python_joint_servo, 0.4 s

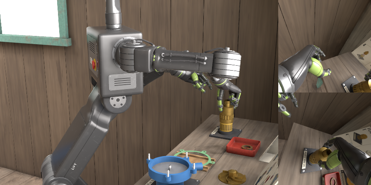R joints 90 43 -104 117 46 -59 71, 477 -99 120, 1 2 -100, 95 32 2, 48, tips 16 16 124, 24 79 126, 6 79 126, -10 42 56, -22 41 51. L joints 21 31 -37 130 3 -80 102, 482 106 150, 44 -57 -69, -80 -60 -2, 32, tips 15 -14 124, 15 -80 125, 6 -44 74, -10 -40 66, -22 -39 60. Torso joints 431. Base. Camera -317 -1534 641, 26 93 -27, 96 -28 -2
right.servo_j([1.563, 0.747, -1.823, 2.043, 0.809, -1.029, 1.238])
right.gripper.move(0.048)
right.move_thumb(0.016, 0.016, 0.124)
right.move_index(0.024, 0.079, 0.126)
right.move_middle(0.006, 0.079, 0.126)
right.move_ring(-0.010, 0.042, 0.056)
right.move_little(-0.022, 0.041, 0.051)
left.servo_j([0.364, 0.540, -0.639, 2.273, 0.045, -1.402, 1.776])
left.gripper.move(0.032)
left.move_thumb(0.015, -0.014, 0.124)
left.move_index(0.015, -0.080, 0.125)
left.move_middle(0.006, -0.044, 0.074)
left.move_ring(-0.010, -0.040, 0.066)
left.move_little(-0.022, -0.039, 0.060)
torso.move(0.431)
base.move(0.000, 0.000, 0.000)

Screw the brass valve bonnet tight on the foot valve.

right.servo_j([1.534, 0.682, -1.785, 2.043, 0.772, -1.235, 1.478])
right.gripper.move(0.033)
right.move_thumb(0.019, 0.052, 0.113)
right.move_index(0.021, 0.058, 0.122)
right.move_middle(0.006, 0.059, 0.120)
right.move_little(-0.021, 0.041, 0.051)
left.servo_j([0.365, 0.539, -0.639, 2.270, 0.045, -1.402, 1.776])
left.gripper.move(0.033)
left.move_thumb(0.015, -0.015, 0.124)
left.move_little(-0.021, -0.039, 0.060)
